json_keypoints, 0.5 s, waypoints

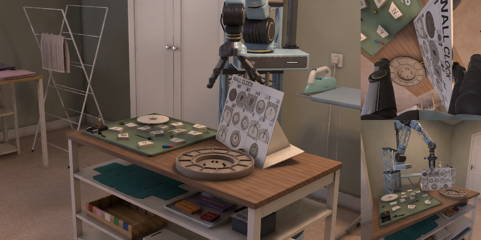R 568 -217 282, 0 0 -100, 0 100 0, 152, tips 0 -93 176, 30 120 161, 0 91 178, -30 120 161. Base. Camera 2711 -592 708, -96 7 -26, 7 100 0
{"arm": {"points": [567.9, -217.4, 402.2, 567.9, -303.5, 282.2, 567.8, -131.2, 282.3], "thumb": [0.0, -93.1, 176.3], "index": [30.3, 119.7, 161.4], "middle": [0.0, 91.1, 178.1], "ring": [-30.3, 120.1, 161.1]}, "base": [0.0, 0.0, 0.000]}

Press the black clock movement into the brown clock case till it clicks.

{"arm": {"points": [557.2, -240.6, 399.4, 557.0, -325.7, 278.7, 557.6, -153.4, 280.1], "thumb": [0.0, -85.0, 175.5], "index": [30.3, 124.5, 156.9], "middle": [0.0, 90.1, 178.0], "ring": [-30.3, 124.7, 157.1]}}
